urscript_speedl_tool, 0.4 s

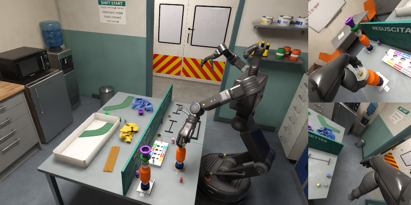R 502 617 1718, 0 100 0, -77 0 64, 96, tips 15 -12 123, 21 106 124, 4 106 125, -13 107 122, -28 104 102. L 192 800 899, -1 100 0, 61 1 79, 39, tips 15 -19 124, 25 -73 125, 4 -73 125, -10 -41 57, -22 -41 52. Base. Camera 1009, 1 50 86, 100 -3 0

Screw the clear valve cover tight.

speedl(in_tool([0.001, 0.000, 0.000, 0.00, 0.00, 0.00]), a=5) # right
rq_move(0) # right
set_thumb([0.000, 0.000, 0.000]) # right
set_index([0.000, 0.000, 0.000]) # right
set_middle([0.000, 0.000, 0.000]) # right
set_ring([0.000, 0.000, 0.000]) # right
set_little([0.000, 0.000, 0.000]) # right
speedl(in_tool([0.000, 0.004, 0.003, 0.00, 0.00, 1.18]), a=5) # left
rq_move(191) # left
set_thumb([0.000, 0.000, 0.000]) # left
set_index([0.000, 0.000, 0.000]) # left
set_middle([0.000, 0.000, 0.000]) # left
set_ring([0.001, -0.004, -0.003]) # left
set_little([0.000, 0.000, 0.000]) # left
set_base([0.000, 0.000, 0.000])
